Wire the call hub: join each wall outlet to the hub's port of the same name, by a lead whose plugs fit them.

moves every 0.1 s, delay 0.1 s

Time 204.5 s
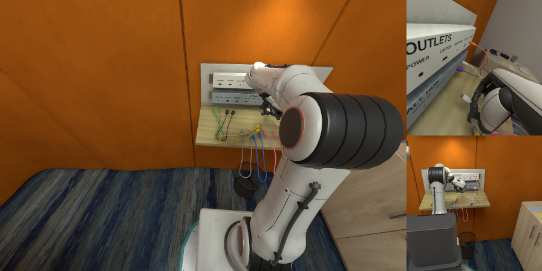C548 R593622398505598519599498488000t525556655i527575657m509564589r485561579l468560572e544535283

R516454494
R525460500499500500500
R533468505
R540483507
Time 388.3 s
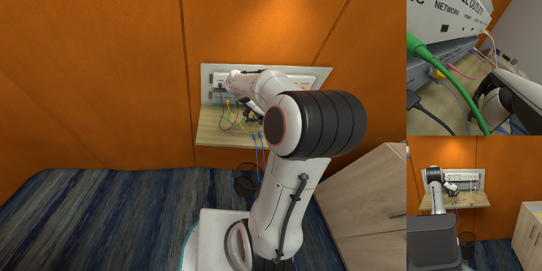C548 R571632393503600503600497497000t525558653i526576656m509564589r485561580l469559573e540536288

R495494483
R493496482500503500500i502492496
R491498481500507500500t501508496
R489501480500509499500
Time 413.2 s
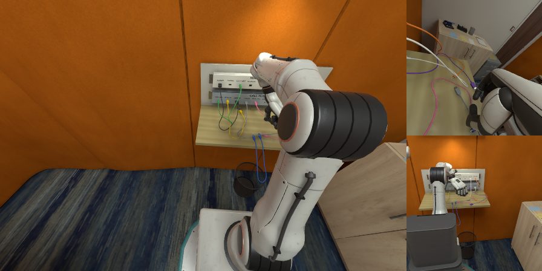C548 R592621374503600504570501429004t524548655i526585657m508562606r486557594l470555584e545536289

R517524499496506498500i499500500
R510514499498504499500
hold
hold
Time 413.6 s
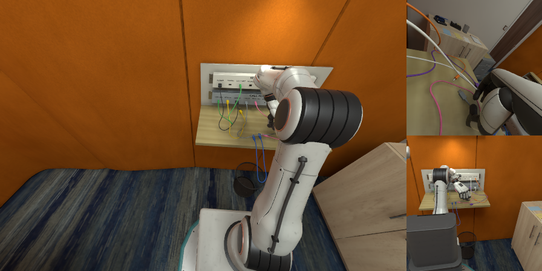C548 R598630373505600498564496423004t524548655i526585657m508562606r486557594l470555584e549541298

hold
R501500499500501500500
R505505500499507499500
R508510501498514499500
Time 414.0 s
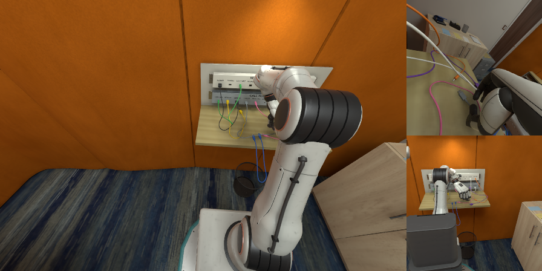C548 R599631373505600498562495422004t524548655i526585657m508562606r486557594l470555584e549541298

R508512501498515499500
R507511500498512499500
R504510499499506499500
R501509499
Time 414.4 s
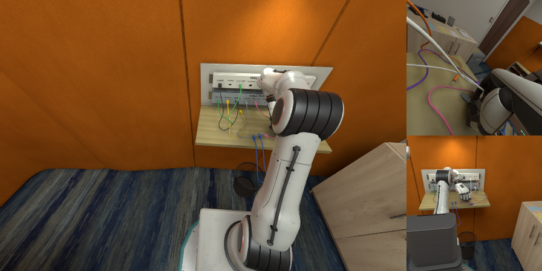C548 R602636373506600494546492412004t524548655i526585657m508562606r486557594l470555584e552546306

R500506498500500500500
Rt500503501i501495500
Ri500495500
Ri500495500
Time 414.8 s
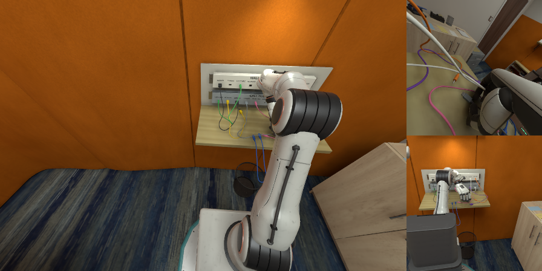C548 R602636374507600495545492411000t524551653i526582656m508562606r486557594l470555584e553547308

R500505498t500502501i500495500
hold
Rt500502501i500496500
Rt500502502i500496501
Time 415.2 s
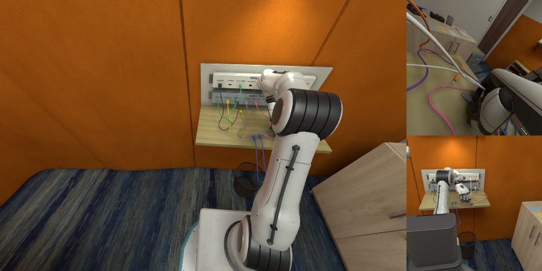C548 R602636374507600495545492411000t524553653i526578656m509562606r486557594l470555584e553547307

Rt500502502
Rt500498501i500500501
Rt501503499i501496498m500500499r500500498l500500499
Rm500500496r500500496l500501497
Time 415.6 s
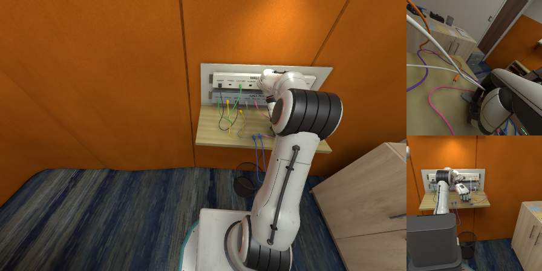C548 R602636374507600495545492411000t524554654i526577656m509562605r486557594l470555584e553547307

Rm500500495r500500496l501501497
Rm500500496r500501496l501501497
Rm500500497l500501498
hold
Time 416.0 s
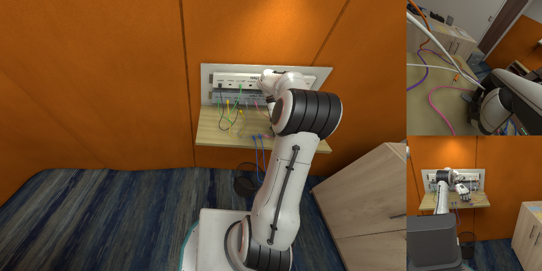C548 R602637374507600495545492411000t524554653i527576656m509562601r486557589l470556581e553547307

hold
R499498498
R496492496
R489489494501496500500m500500499r500501499l501500499
R481488492503492500500m500500498r500501498
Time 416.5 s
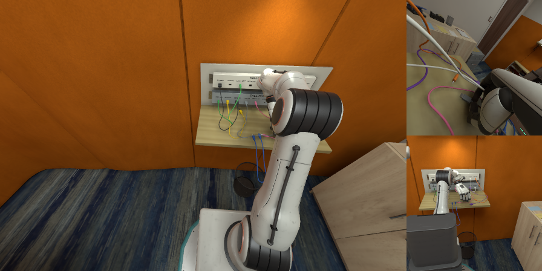C548 R601635373507600494546492411000t525554654i527576656m509562599r486558588l469557580e552546306

R475487490504489500500m500501497r499501497l500500498
R473486490504487500500m500501497r499501497l500501498
R472482491503485500500
R474477493501483500500l501500499
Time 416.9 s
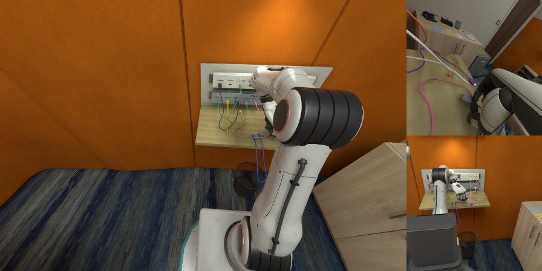C548 R591630370507600501559496419000t525554654i527576656m509563596r486559585l469558577e546539294

R475474495500482500500m500500501l501499500
R476473496499482500500r500500501l501499501
R476473496499482501500m500499502
R475473496500482501500r500499501
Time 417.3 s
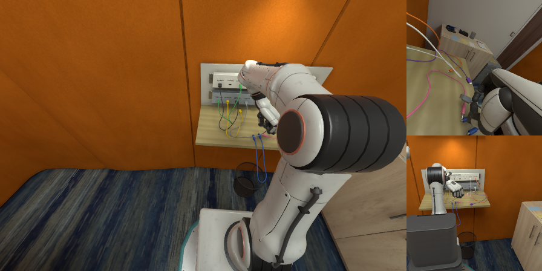C548 R580619368507600503578496438000t525554654i527576656m509563596r486559585l470557577e542534281

R472473498501483500500
R469472501502484498500r500500501l500500501
R465471504504485497500
R461471506505486497500
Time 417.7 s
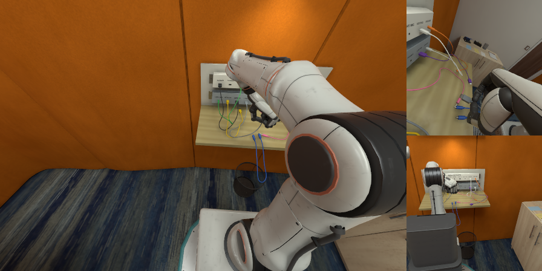C548 R568607368507600506592496461000t525554654i527576656m509562597r486558586l470557578e540532269

R460472508505486498500l501500500
R461473512505487498500
R464478521504490498500
R468485532503494499500
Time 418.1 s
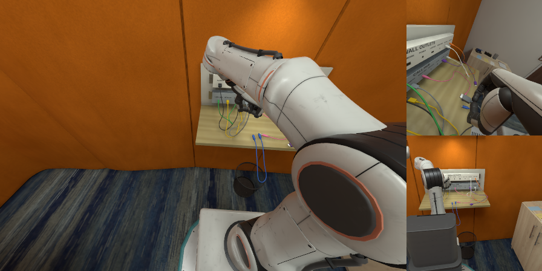C548 R550594372510598516598493481000t525554654i527576656m509562597r486559587l470557579e539531264

R475493542501497500500
R482501547
R490510547
R495516544
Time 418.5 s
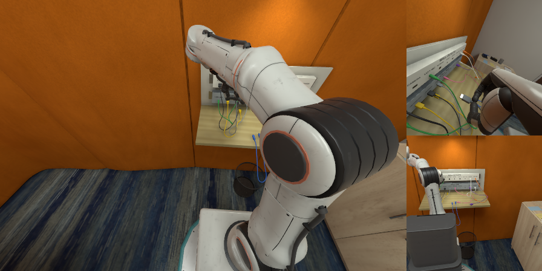C548 R539591389511598517599491487000t525554654i527576656m509562597r486559587l470557579e533534279

R500518534
R502515524
R502508512
hold
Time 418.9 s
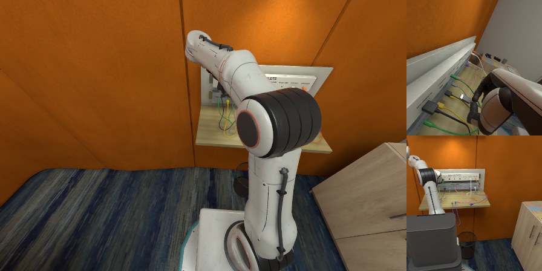C548 R537598404510598517599492487000t525554654i527576656m509562597r486559587l470557579e529539293

hold
R502500499501500501500
R502500500m500501499r500500498l500500498
R502498504501500501500m500501497r500501497l500501497
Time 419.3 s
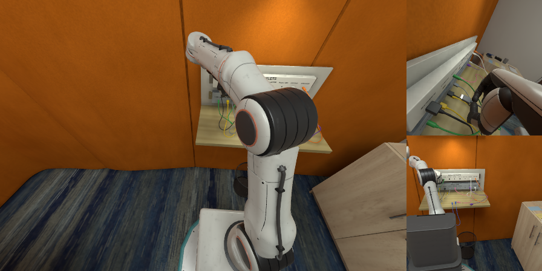C548 R537598405510598518599492487000t525554654i527576656m509562597r486559587l470557579e529539294

R502496513501500502500m500501497r500501497
R502496519501501503500m500500497r500501498
R502496521501501503500l501500499
R501496515
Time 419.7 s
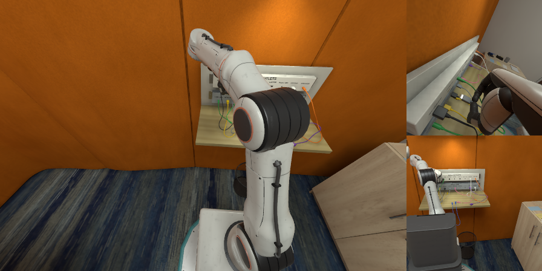C548 R537598411507598519599495486000t525554654i527576656m509563594r486560583l469558576e529541298

R501497506m500500501l501500501
Rm500500502r500500501
Rm500500501
Rm500500499r499500499l500500499
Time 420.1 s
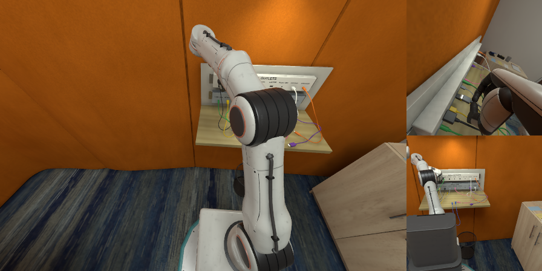C548 R537597415506598519599497486000t525554654i527576656m509562594r486560583l470558576e528544302

R501499501
R502500504501500501500
R502500506
R502499505m500501499
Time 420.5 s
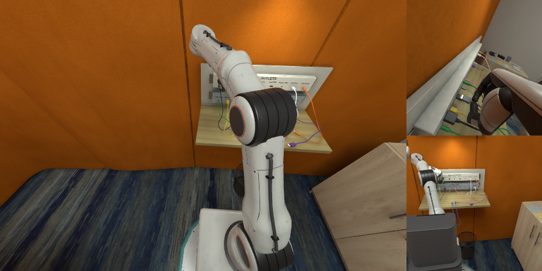C548 R538597416506598520599497486000t525554654i527576656m509562593r485559583l469558575e528544303

R501499504
R501499503
R500498502502500500500
R500497500506500500500t500503499i500497499r500501499
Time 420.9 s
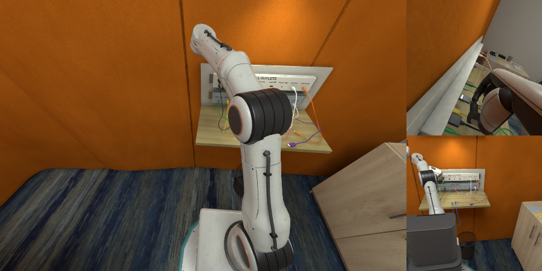C548 R538597418505598520599498486000t525554654i527576656m509563592r485559583l469558575e528545305

R501497500507500500500i500497499
R502497502t500503499l501501499
R501498503m500500499r500500499
Rt501505498i501495498m500500498r500501498l500501498
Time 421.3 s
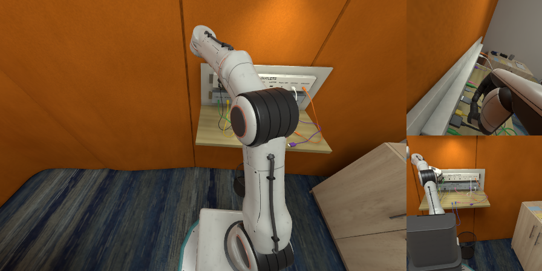C548 R538596419505596527599498486000t524555654i526575656m509563592r486560582l469558575e528543302

Ri501494497
Rt501506497r500501498
Rt502507497i502493496
Rt502508497i502492496
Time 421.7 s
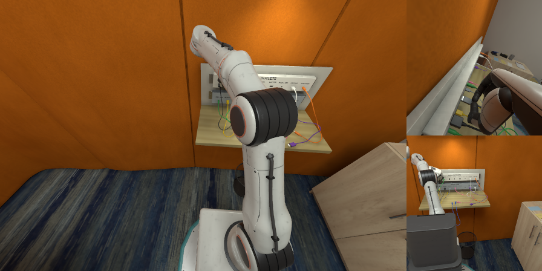C548 R538596420505596527599499485000t524555654i526575657m509563590r486561580l469559573e528544302

R501499501t502508496i502491495
R501498503m500501499
Rt501508496i501490495
hold
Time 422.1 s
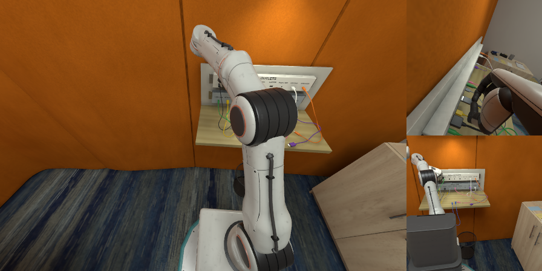C548 R538596420505596527599499485000t524556654i527576657m509564589r486561580l469559573e528544303

R501499503
hold
hold
R501499504
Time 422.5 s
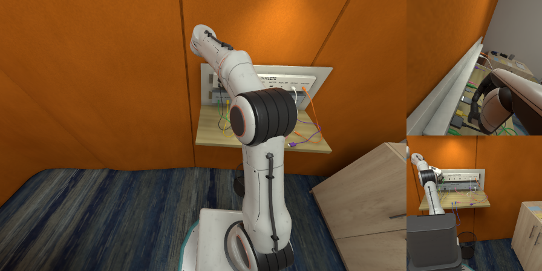C548 R538596420505596527599499485000t523556654i526576657m509564589r486561580l469559573e528544303

R501499505
hold
hold
R501499507500500499500t503513493i503486491m500499501
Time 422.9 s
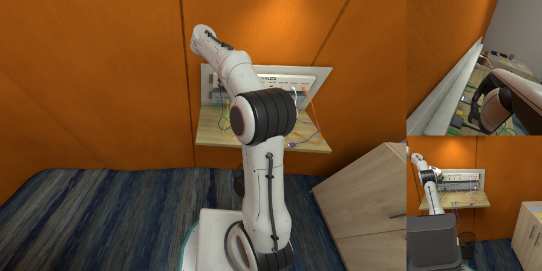C548 R538596421505596527599499485000t523556654i526576657m509564589r486561580l469559573e528544303

R502499509t503515492i503484490
Rt503515492i503483490r500500501
Rt503515492i503482489
Rt503515492i502481488
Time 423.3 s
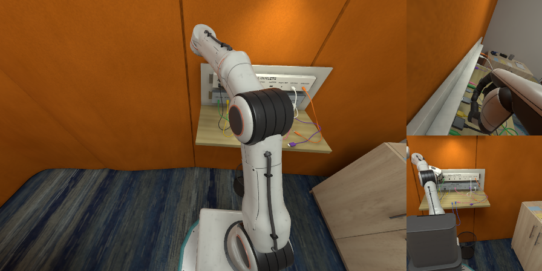C548 R538596422506596527599498485000t524557654i529577658m509563590r486561580l469559573e528545305

Rt503516491i502480487r499500499
hold
R501501505
R501501507
R502500508
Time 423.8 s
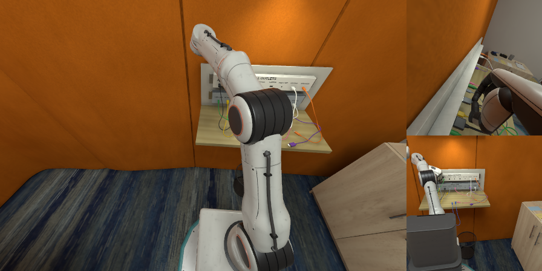C548 R538596422506596527599498485000t522558653i526577658m509563590r485561580l469559573e528545305

R502500510500499500500m500501499r500501499
R502501511
hold
hold
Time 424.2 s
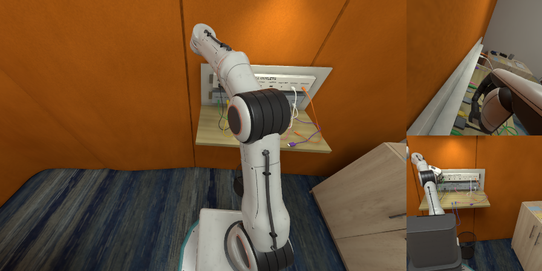C548 R538595423506596527599499484000t522558653i526577658m509564589r485561580l469559572e528546307

R502500504t504515492i504481487
R501499498t504508496i503488492m500500503r500498503l501498503
R500500497t502497499i500501496m500499507r501495506l502496506
R500500497t501491501i498508498m500498511r500497512l501497510
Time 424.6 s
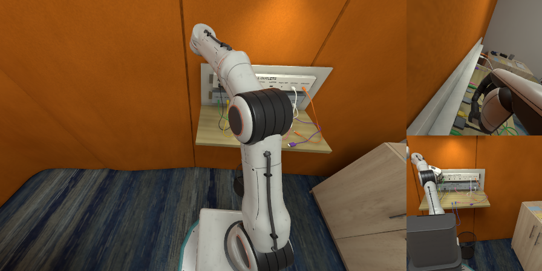C548 R538595422506596528599498485000t523557653i527577658m509564590r486561580l469559573e528545304

Rt501491502i498509499m500499509
R501498497m500500504r500500506l500500505
R501494496i500501501m499500503r500500503l501500502
R501490494m499500503
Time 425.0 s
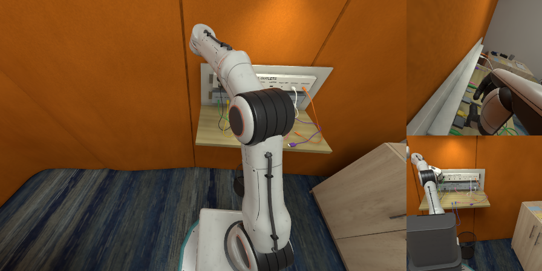C548 R538595421506596527599498485004t524549654i525586656m509563601r486557592l469555583e528544303

R500486492
R500486489t500501500m500500503
R503490480499499500500
R505494471497499500500
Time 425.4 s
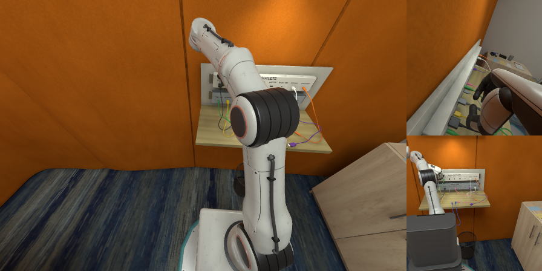C548 R537590418506596527599498485005t525548655i525585657m509562604r486557594l470555584e529543301

R507495461496498500500
R508496454495497500500
R511500451494497500500
R513507453494498500500
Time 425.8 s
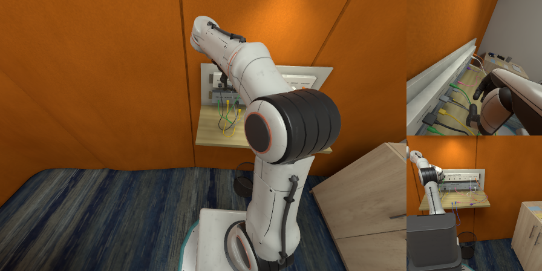C548 R540588402505597523599498489004t525549655i526585657m509562605r486557594l470555584e533536286

R516516456494498500500
R518523459494498500500
R520527461493497500500
R520528464494497500500
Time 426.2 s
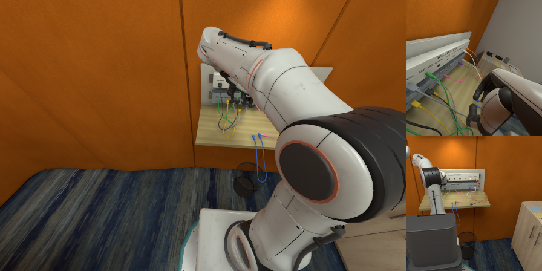C548 R546595383504599516600497493004t525549655i526585657m509562605r486557594l470555584e538532269

R520533469494498500500
R519538477494498500500
R516542488495498500500
R512541497497499499500
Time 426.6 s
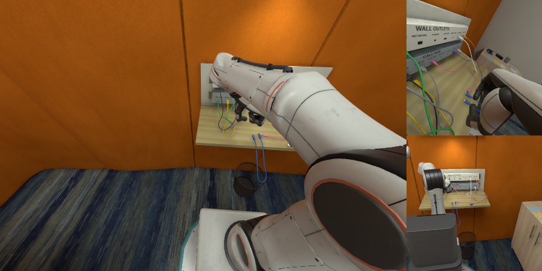C548 R554610369502600508600498498004t525549655i526585657m509562605r486557594l470555584e541531259

R509535501497499499500
R507525502498499500500
R504513501
hold
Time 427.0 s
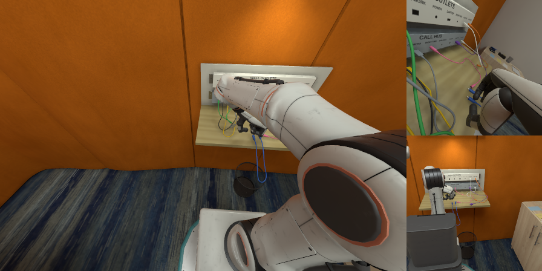C548 R559625368503600504600497500004t525549655i526585657m509562605r486557594l470555584e540531263

R500499499
hold
R499500500501500500500
R492502500507502500500
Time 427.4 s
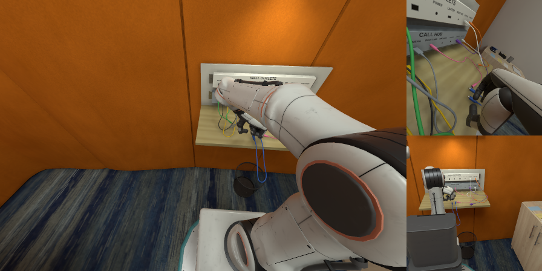C548 R559626368503600504600497500004t525549655i526585657m509562605r486557594l470555584e540531263

R485505499513504499500
R482506499515505499500
R481506499515505499500
R481506500516504499500
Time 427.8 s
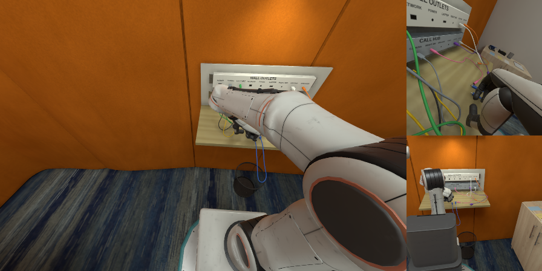C548 R554628369504599516600496496004t525549655i526585657m509562605r486557594l470555584e541531259

R482507500516504500500
R484508501514504500500
R487508504512504500500
R493509509
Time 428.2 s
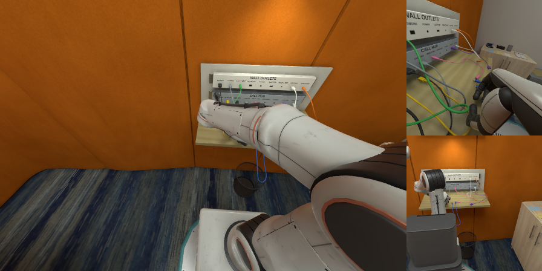C548 R545631371509591541599496487004t525549655i526585657m509562605r486557594l470555584e542531257

R499509513502501501500
R502508512
R503508508
R502508505500499500500
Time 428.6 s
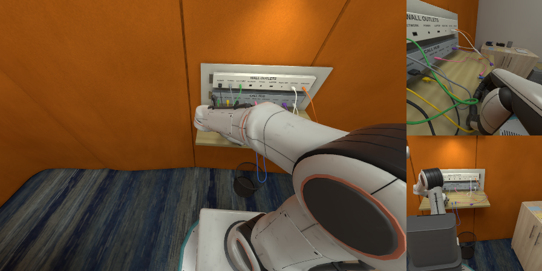C548 R544635376510588546599497484004t525549655i526585657m509562605r486557594l470555584e539531263

R501509503t500499501
Rt500497502i500497500
Ri500495500
R502507501
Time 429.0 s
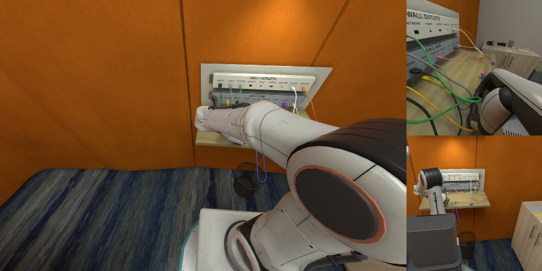C548 R544636377510588547599497485001t525551652i526584656m509562605r486557594l470555584e539531265

Ri500496501
Ri501496501
R501507501i501496501
Ri500496500
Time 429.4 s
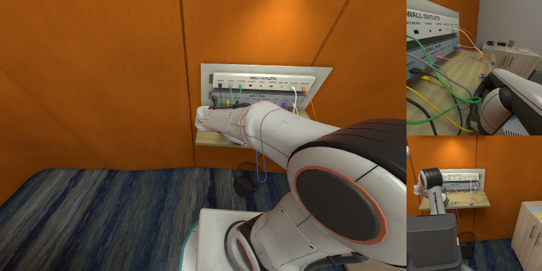C548 R544636377509588547599498485000t525550652i526579656m509562605r486557594l470555584e539531265

Ri500496500
Ri500496500
hold
Ri500497500
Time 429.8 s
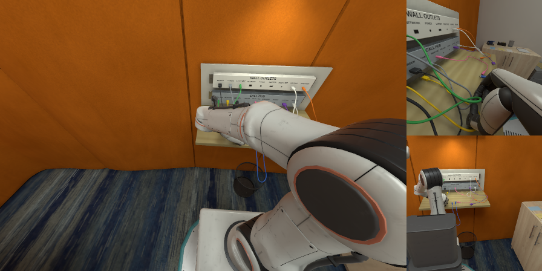C548 R544636377509588547599498485000t525550651i527574656m509562605r486557594l470555584e539531265

Rt500499503i499500500
Rt500503502i500497499m500500497r500500497l500501498
Rt500506500i501495497m500499495r500500496l501500496
Rt500507500i501493497m500500495r500500496l501501496
Rt500506500i501494497m500500495r500500496l501501496
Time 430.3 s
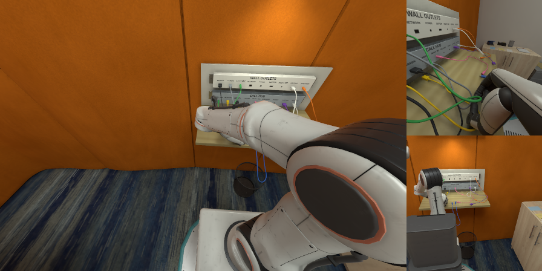C548 R544636377509588547599498485000t525553651i527570655m509562602r486557591l470556582e539531265

Rt500506500i501494497m500500496r500500496l501501496
Rt500507500m500500496r500501496
Ri501494497m500500496r500501496l500501497
Rm500500496r500501496l500501497
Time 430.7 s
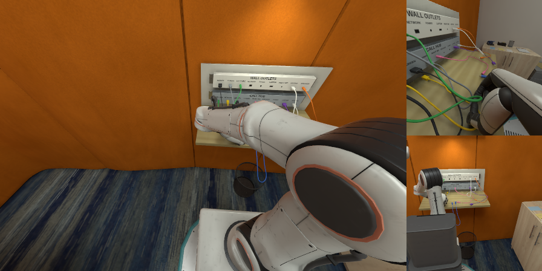C548 R544636378509588547599498485000t525553651i527569655m509562597r486557586l470557577e539531265

Rm500500496r500501496l500501497
R503505500m500501496r499501497l500501497
R503502500m500501497r499502498
R503498499m500502498r499502498l500501499
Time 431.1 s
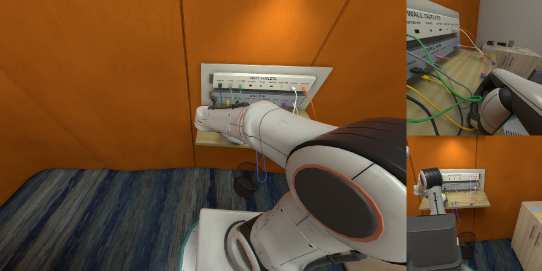C548 R544636377509588547599498485000t525554651i527569655m509563591r486559581l469559573e539531265

R503497495i501493496r500502499
R503497490t500507499
R503497486i502492495r500501499
R502497484t501507498
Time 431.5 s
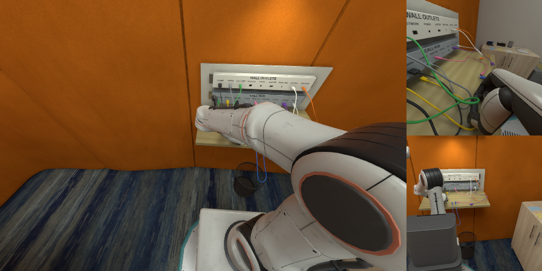C548 R544635375510588546599497485000t525555653i527570656m509564589r486561580l469559572e539531262

R502498484
R503499485t501507498
R502499491
hold
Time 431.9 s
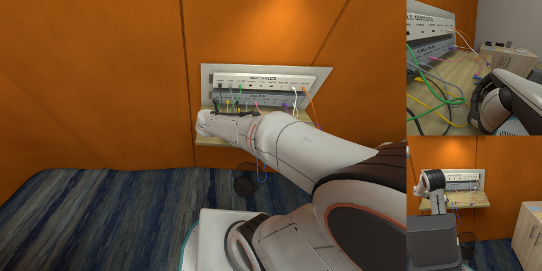C548 R545634369510588547599497485000t525555653i529570656m509564589r486561579l469560572e542531256

hold
Rt501505498i499497496m500500498r499501498l500501499
Rt500499500i498502499m500501497l500501498
Ri499502499m500499501r500500501l501499501
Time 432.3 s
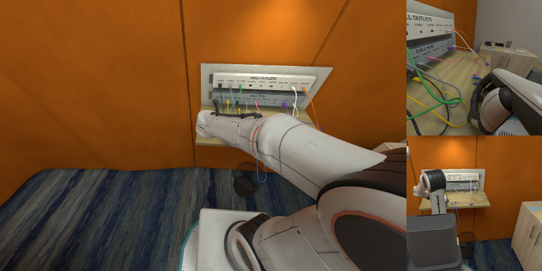C548 R545634368510588546599497485000t525555653i529571656m509564589r486561579l469560572e542531256

Rm500498505r501498504l501498504
R501500500m500498507r501498505l501498505
Rt500503499i500496498m500499505r500499504l501498504
Rt501506498i501493497m500500501r500500501l501499501
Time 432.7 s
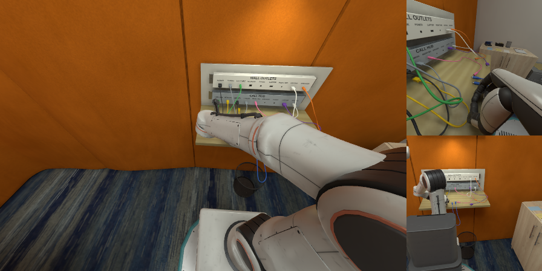C548 R545634368510588546599497485000t525554653i527573656m509563591r486560581l469559574e542531256

Rt500507497i501493496m500501498r499501498l500501498
Rt500502500i500498499m500500496r500501496l500501497
R501496501498502500500t500499500i500501499m500500498r500500498l500500499
R501490504495505501500t500493501i499509501m500498504r500498504l500499502
